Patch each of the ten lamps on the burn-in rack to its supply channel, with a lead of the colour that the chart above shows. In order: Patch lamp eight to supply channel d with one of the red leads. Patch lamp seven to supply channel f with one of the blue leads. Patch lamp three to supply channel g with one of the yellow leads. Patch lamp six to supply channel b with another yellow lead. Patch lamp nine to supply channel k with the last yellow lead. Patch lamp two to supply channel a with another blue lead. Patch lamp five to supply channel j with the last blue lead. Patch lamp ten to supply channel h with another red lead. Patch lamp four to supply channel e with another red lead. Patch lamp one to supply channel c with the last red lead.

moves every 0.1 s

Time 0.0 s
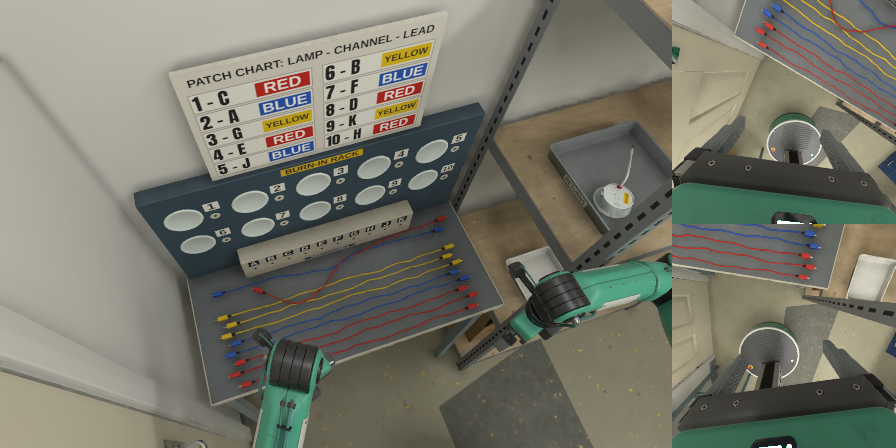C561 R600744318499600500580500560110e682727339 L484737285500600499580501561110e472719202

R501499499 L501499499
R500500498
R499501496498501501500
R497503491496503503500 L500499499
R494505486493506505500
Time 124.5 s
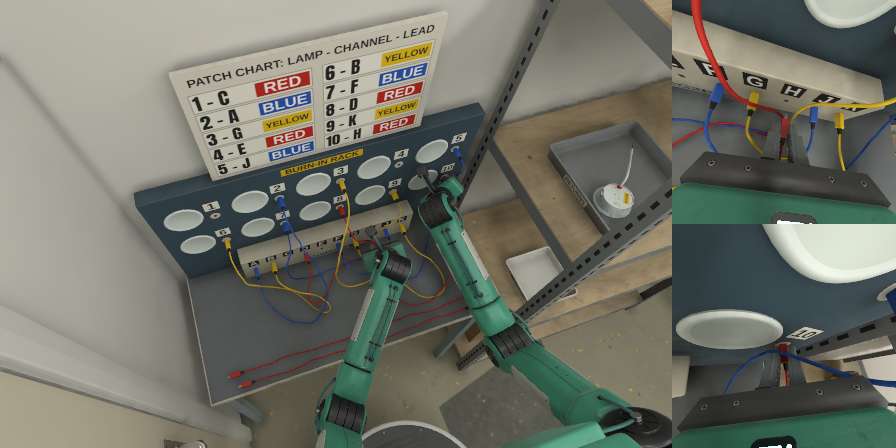C561 R580770434531554578567429522011e606774314 L530799393489577563594487532011e504775273

L504474489
L504470489
L504470490
L502477494
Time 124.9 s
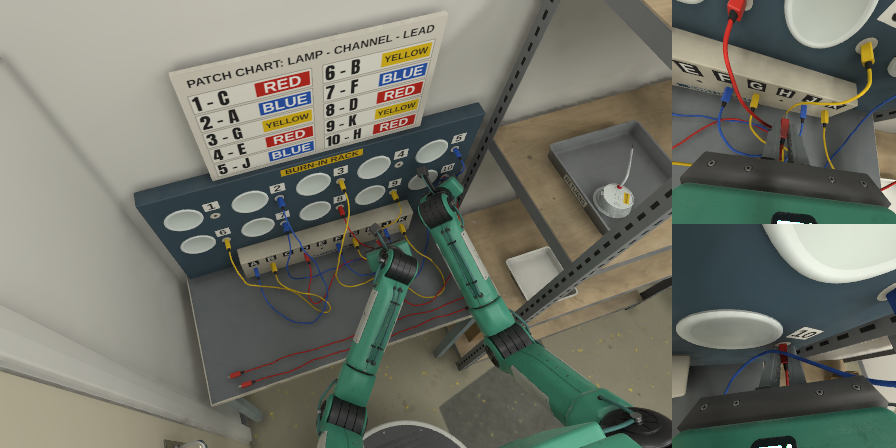C561 R580770434531554578567429522011e606774314 L532787389489577563594487532011e505776273

L500485497
L499492499
hold
hold
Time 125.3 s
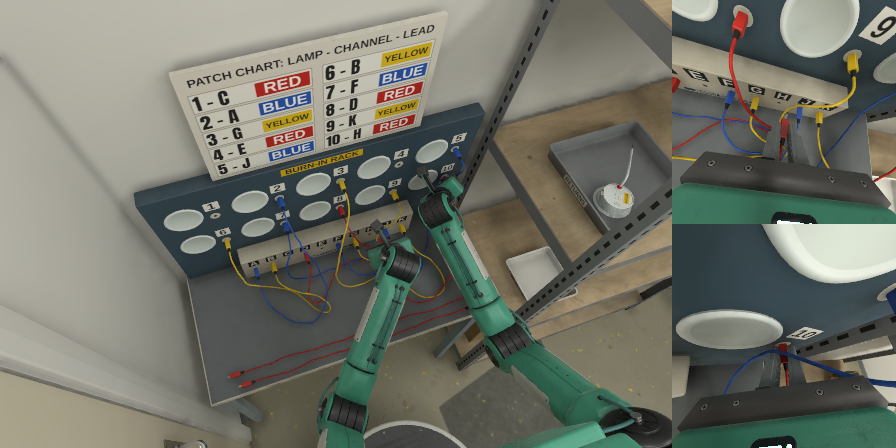C561 R580770434531554578567429522011e606774314 L532784389489577563594487532011e505775274

hold
L496499502
L493500506e493496507
L490503511
L488506515
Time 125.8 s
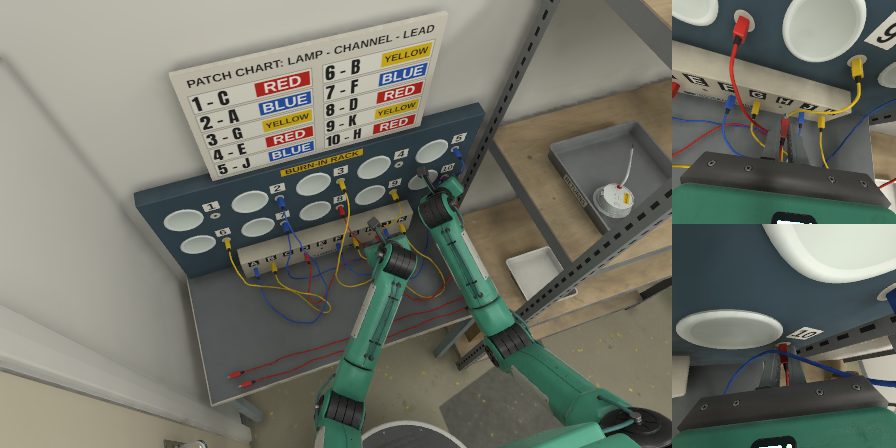C561 R580770434531554578567429522011e606774315 L530784391489577563594487532011e503774276

L492515513
L496524507
L500528502
L502527500
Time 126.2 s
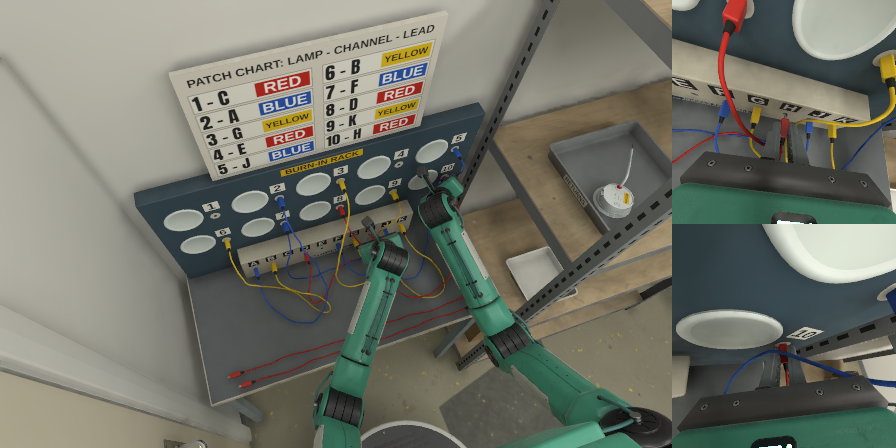C561 R580770434531554578567429522011e606774315 L527794396489577563594487532011e503773276

L503521499
L502513499
L501505499
hold
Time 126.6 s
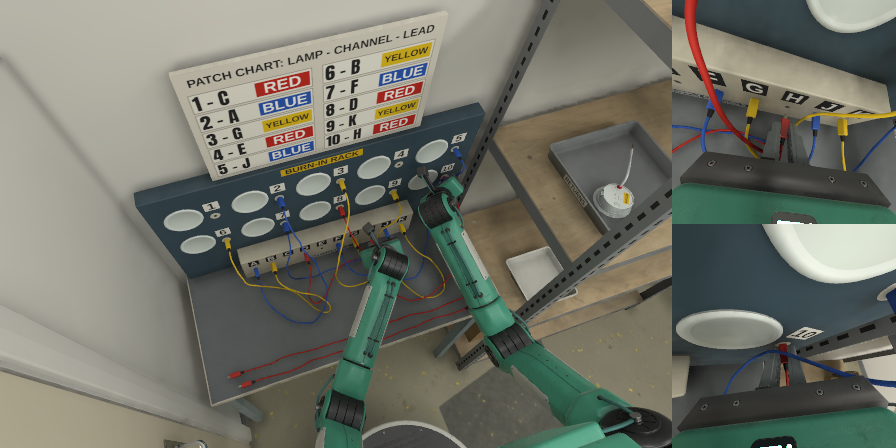C561 R580770434531554578567429522011e606774315 L528801396489577563594487532011e504774275

hold
L499500500
L499500501500501500500
L499500502
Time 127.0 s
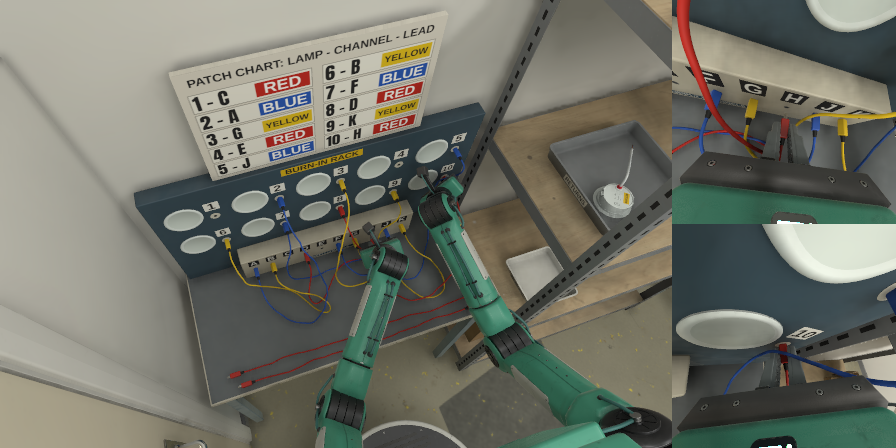C561 R580770434531554578567429522011e606774315 L529801397489577563594487532011e504774276

L498499503
L498499502
L499499502
L498499503
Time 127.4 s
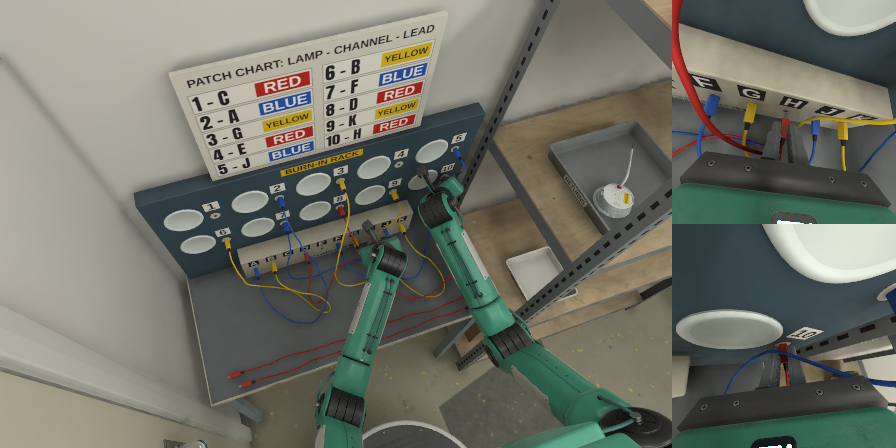C561 R580770434531554578567429522011e606774315 L528801398489577563594487532011e504773277

L497499505
L497499506
L497499507
L496500509
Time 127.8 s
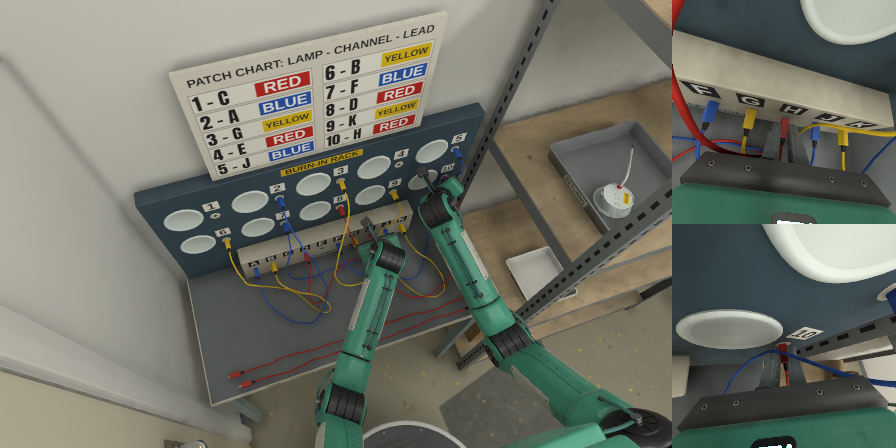C561 R580770434531554578567429522011e606774315 L527801400489577563594487532011e504771279

L497500509
hold
L498500506
hold
hold
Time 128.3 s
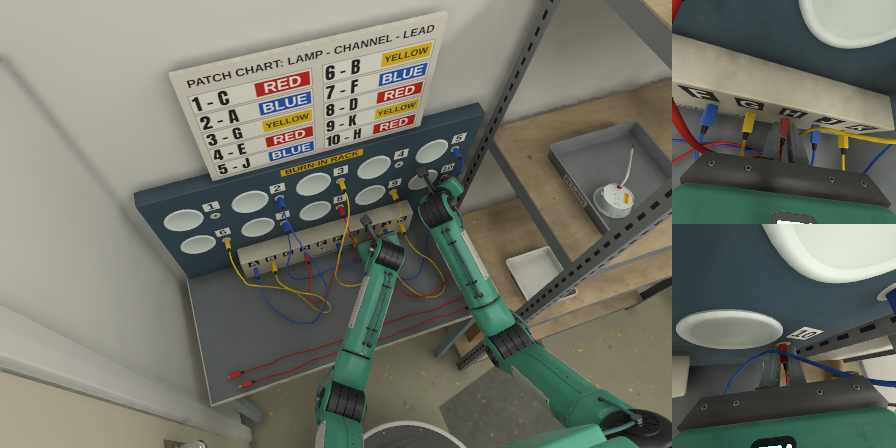C561 R580770434531554578567429522011e606774315 L527801401489578562594488532011e504770280

R499498498 L499500502
R500498498 L500500499
L501500498
R500498498500500500515 L501500498501500499515
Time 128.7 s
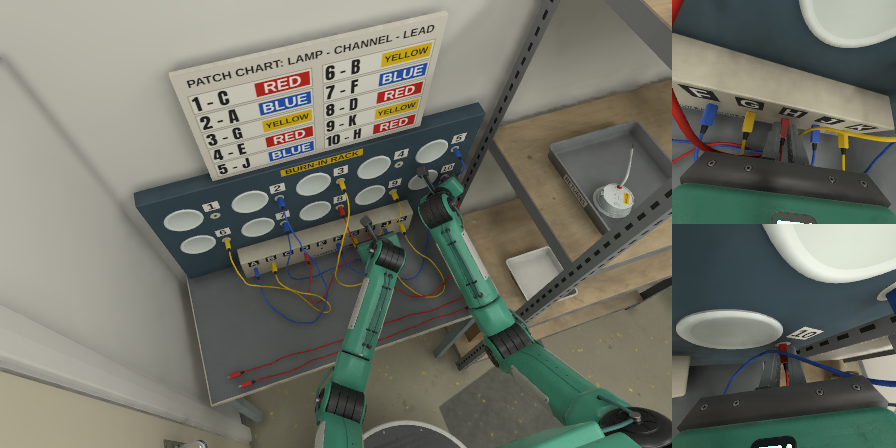C561 R580770434531554578567429522013e606774315 L527801401489577563594487532011e504771279

R500498498500500500509 L500500499500500499509
R500499499
hold
R499499499
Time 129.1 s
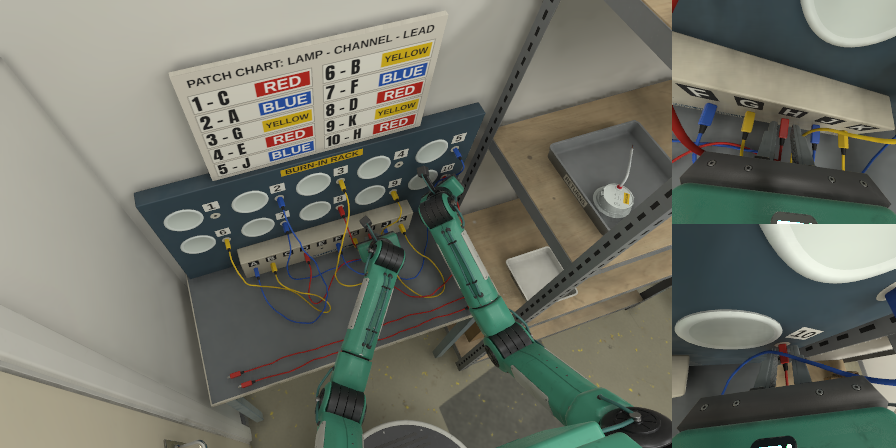C561 R581770434531554578567429522020e606774315 L527801401490577563594487532020e504771279

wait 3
L500499499
hold
hold
R499496495 L500495496
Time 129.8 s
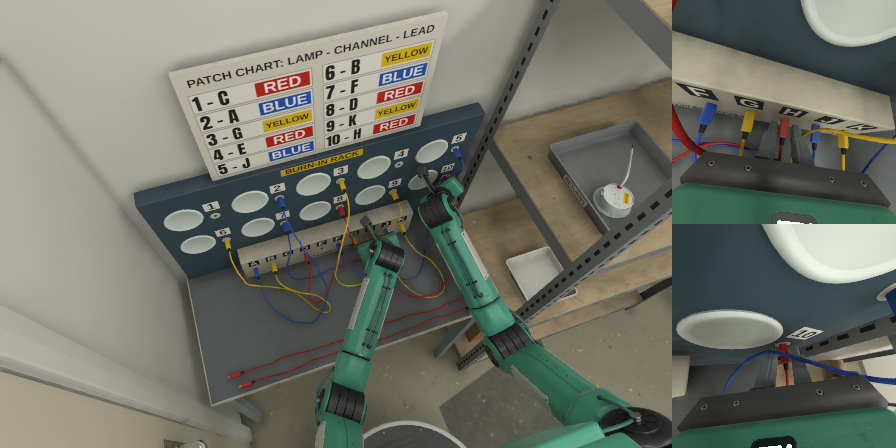C561 R580770433531554578567429522020e606774315 L527801401490577563594487532020e504771279

R498494489 L501491491
R500492477 L504486479501500500500
R503492466 L508482468e496514481
R508494458 L511482460502501499500
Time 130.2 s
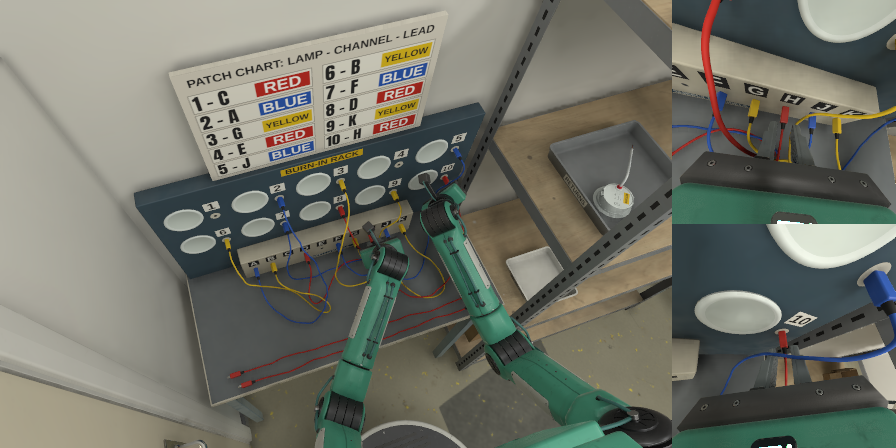C561 R580768427531554578567429522020e608778309 L529797395490577563594486532020e503776273

R512497455 L513483456504501498500
R515501454501501501500 L511486453506501497500
R515502453501503502500 L508486451508500496500
R514504455501507503500 L498488449508496495500
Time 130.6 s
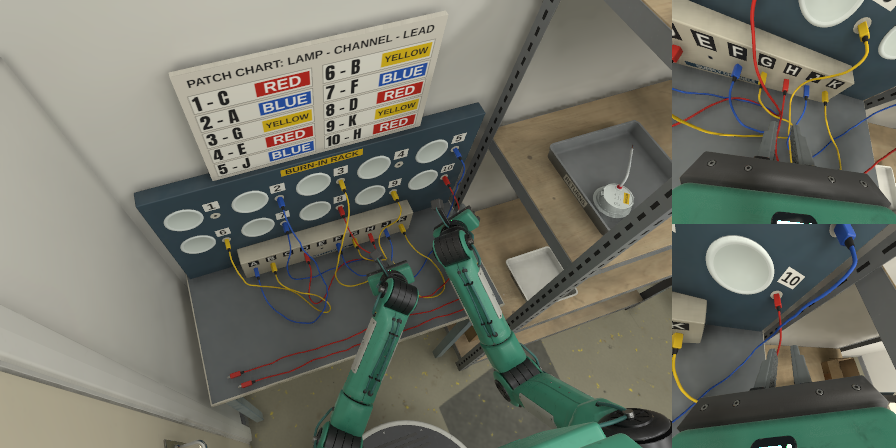C561 R587767405531554578569430521020e614786295 L534790373494571570593479529020e502786257

R512506460502510504500e503512471 L489491448507492494500e494519451
R510510467503513506500e497510474 L478495452507488494500e493516451
R507513473504516508500e490508476 L471498457507485494500e496513451
R505515478504517508500 L466501464506483495500e499510456
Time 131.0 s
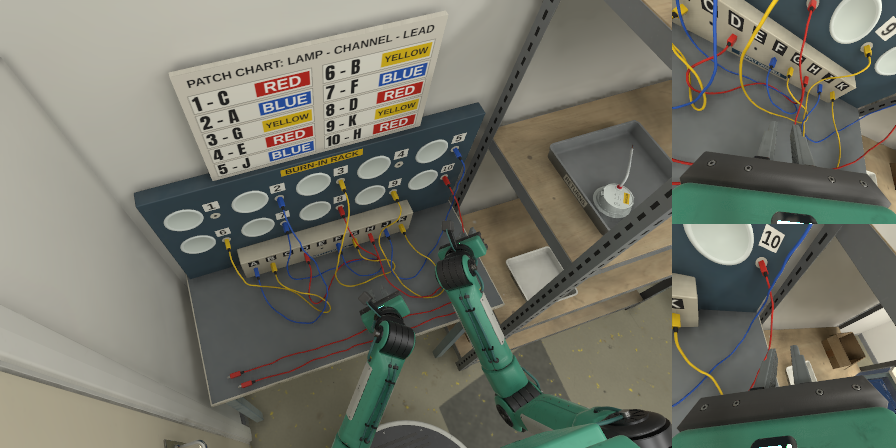C561 R591771390540554574577436504020e613791283 L526787353488564576585467541020e500793235

R504515481504517508500 L462504470505483495500
R504514483504517509500 L460505476504482495500
R503514484504516509500 L461506479503481496500
R504514484504516508500 L461506479502481498500e506501479
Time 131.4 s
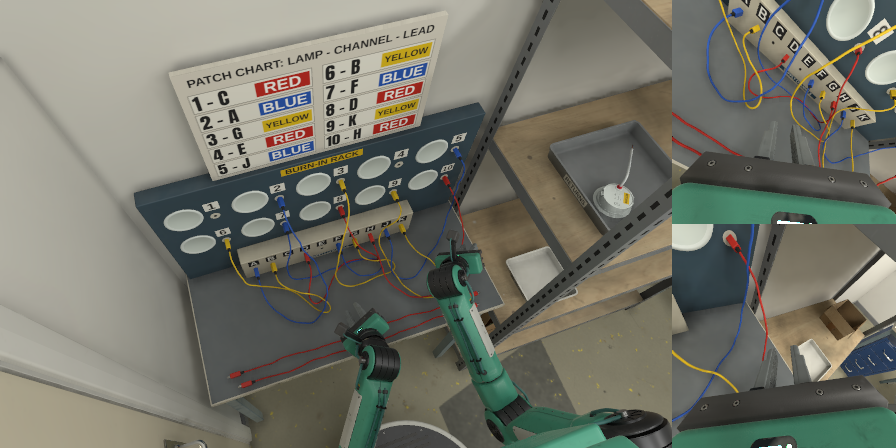C561 R593778383551555566583447481020e606792275 L510789342473561575569459559020e502795220

R504514484505515508500 L461505479501481499500e506501483
R503514484506514508500 L461505479500480500500e508500488
R504513485506514509500 L461505480498480501500e509500493
R504513485506513509500 L461505480497481501500e508500498
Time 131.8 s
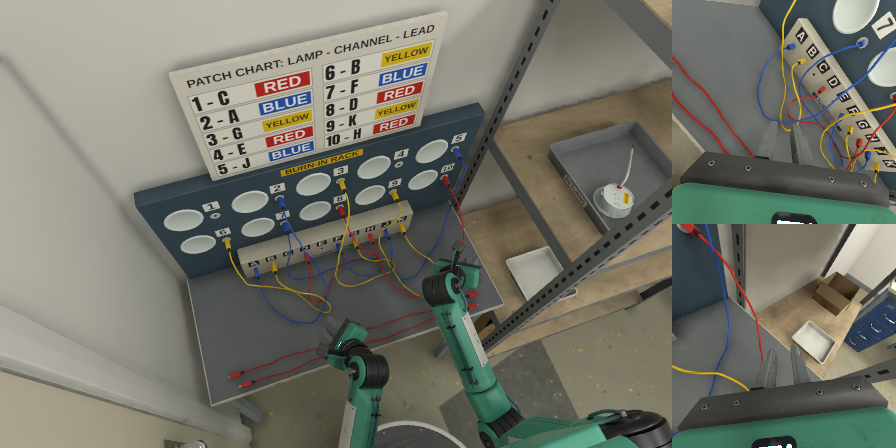C561 R595784377557557559582461458020e601792268 L493791333453561564550458576020e504795214

R504514485507512509500 L460506480495482501500e506500502
R504513485508511510500 L460506480494482501500e504500505
R505513485508511510500e505502486 L460505480493483501500e502499508
R505513485508511511500e511503490 L460505480492484501500e500500509
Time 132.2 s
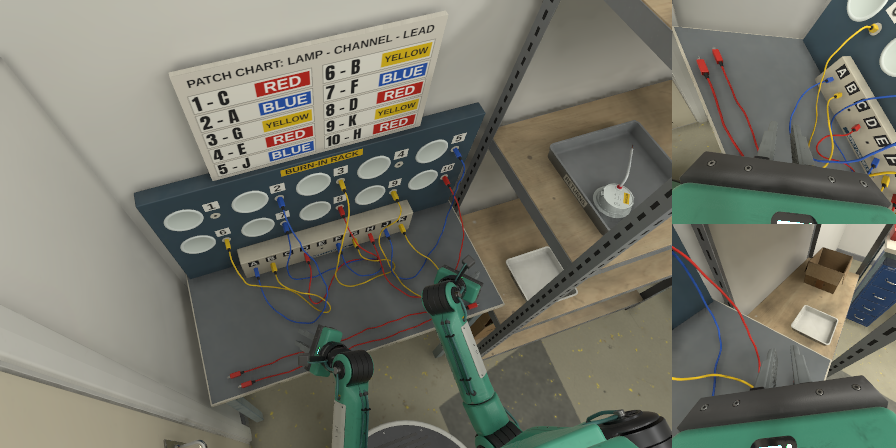C561 R596791370559559555578478441020e600793261 L475794324438565544528466590020e506795215

R505513485507511511500e506502489 L460505480492484500500e497500511
R504513486506512511500e497500489 L461506480492485499500e495500511
R503513488505514511500e498500495 L460507480492485499500e494499512
R502512491503515511500e500500503 L461509480492485498500e493499513
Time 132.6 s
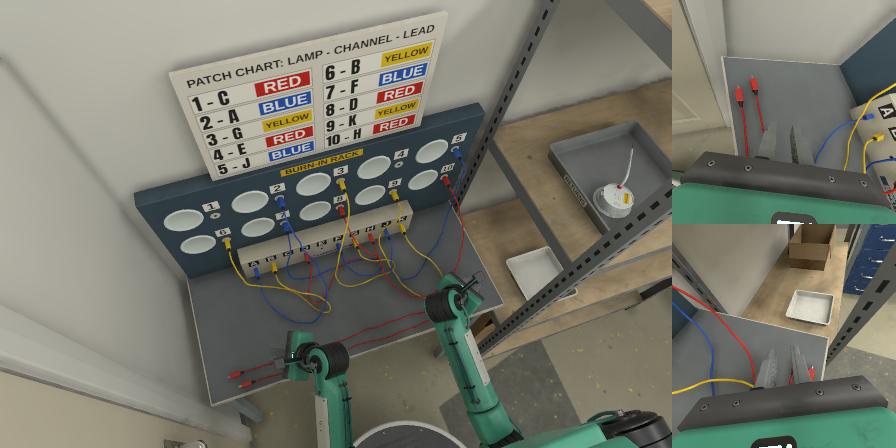C561 R598797365558564550567497426020e601794257 L457797315431569521506477597020e504795219

R503511493501515511500e499499509 L463510481492485497500e492499515
R502510494499516510500e496499512 L466511482492485496500e492499517
R502509495498516508500e493498514 L468510484492485496500e491498519
R502508496497515506500e494497516 L473509486493486496500e493497520
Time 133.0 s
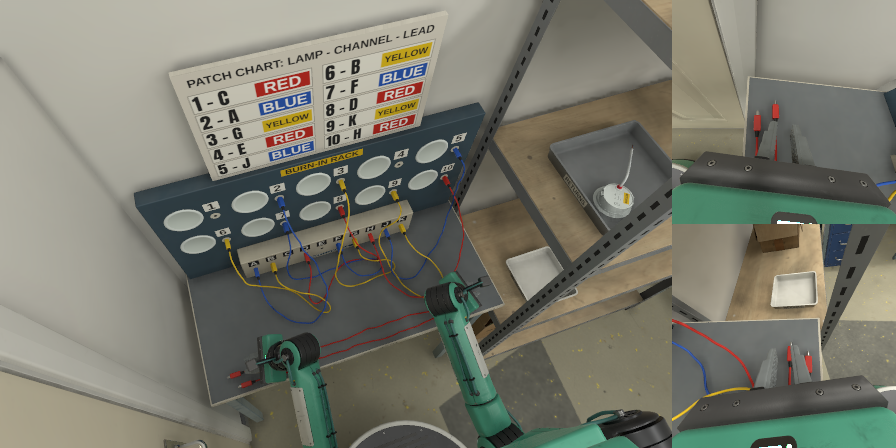C561 R599802362559572536547505412020e600793261 L442802308433574497483489598020e500795226

R501506497496513504500e493497516 L480507489493488496500e501497522
R501503498496510502500e494497516 L489504494494491496500e508496523
R501501499495507501500e498498515 L496501497495494497500e508496520
L500499498497497499500e505497512
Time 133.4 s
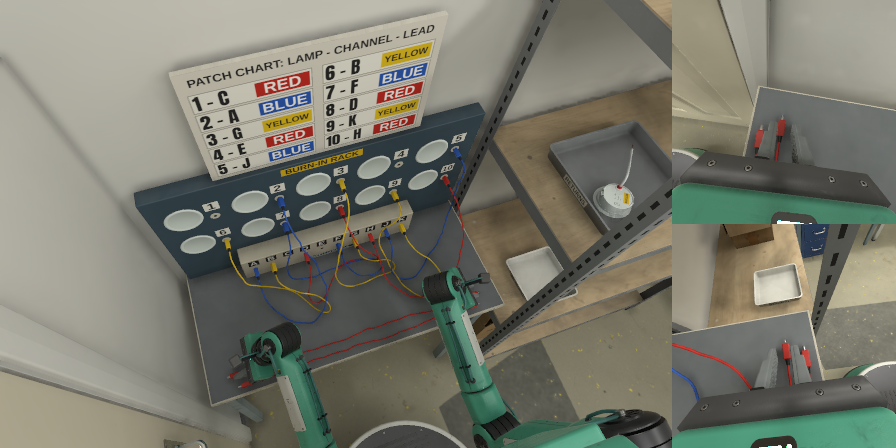C561 R599804362561576522533501406020e598792267 L436805305439577481469499595020e502793235

R501499499499501500500 L500499499499499500500
hold
hold
hold
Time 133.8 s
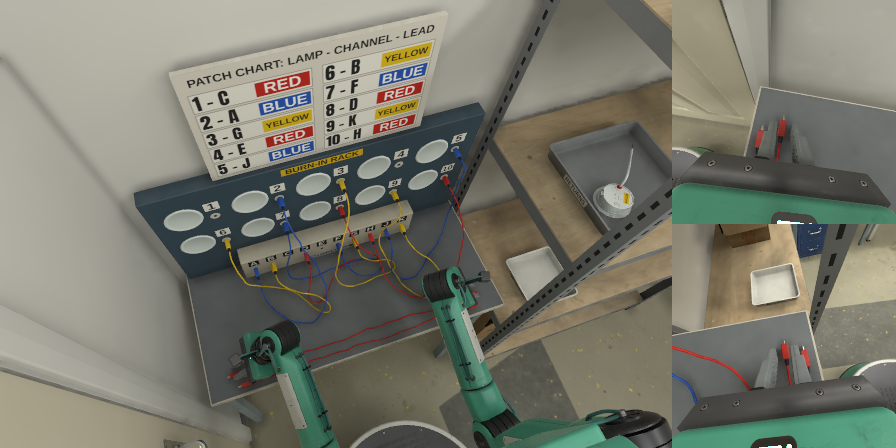C561 R599804362561577521532500405020e598792268 L436805305440577479468500595020e503793236

hold
R501500500 L502499500
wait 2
R501499500
hold
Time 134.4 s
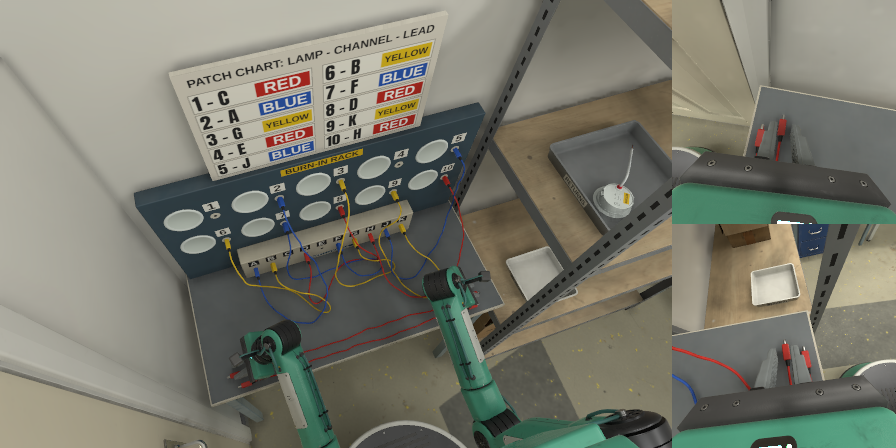C561 R599804362561577521532500405020e598792268 L436805305439577479468500595020e503793236

hold
R502502499 L499501498
R504504500 L497504498
R505507500 L497507498
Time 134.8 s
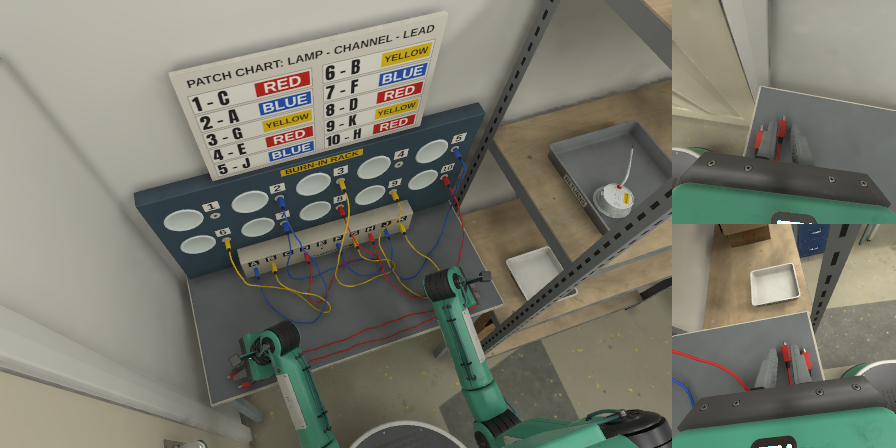C561 R600805362561577521532500405020e598792268 L435806305439577479468500595020e503793235

R504509500 L497509498
R502511500 L499511498
R501511500 L500511499
R500509499 L500508499
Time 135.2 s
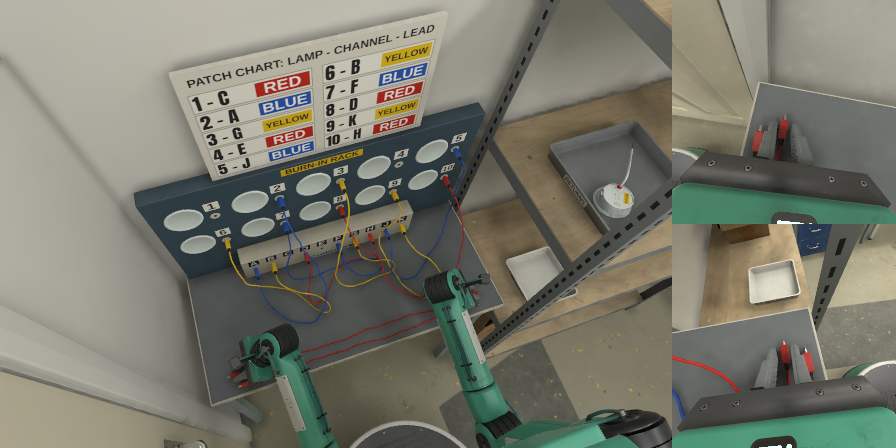C561 R601810362561577521532500405020e599792267 L434811304439577479468500595020e503793234

R500506499 L500505499
hold
L501500499
R501499499500500500480 L501499499500500500480
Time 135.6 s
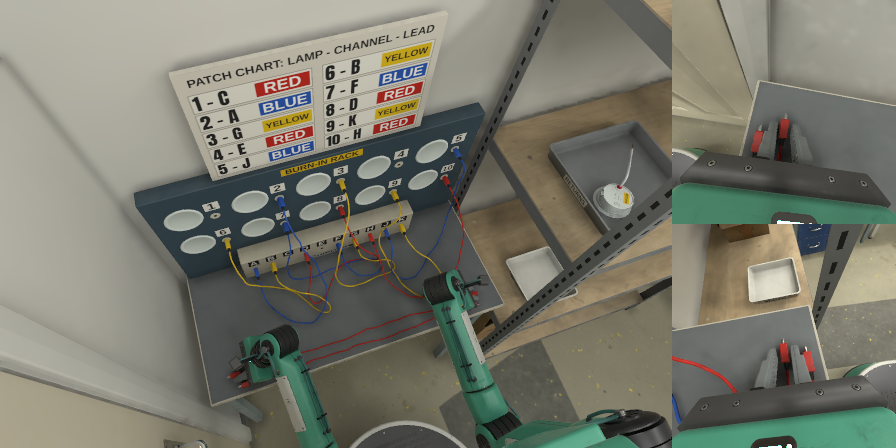C561 R601811362561577521532500405020e599792266 L434812304439577479468500595020e503793233

hold
hold
hold
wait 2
R500496500503498501500 L500496500503502502500
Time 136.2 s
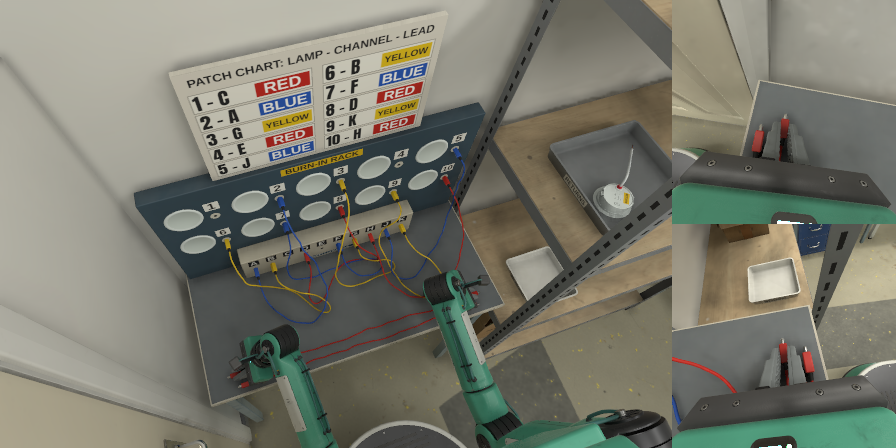C561 R601811362561577521532500405011e599792266 L435812304439577479468500595011e503793233

R500490499505495501500 L500490500505505503500
R500481498506494501500 L502480499505506504500
R498473499506493501500 L505471501505507505500e497502491
R494474500506489500500 L514471506504511505500e498502489
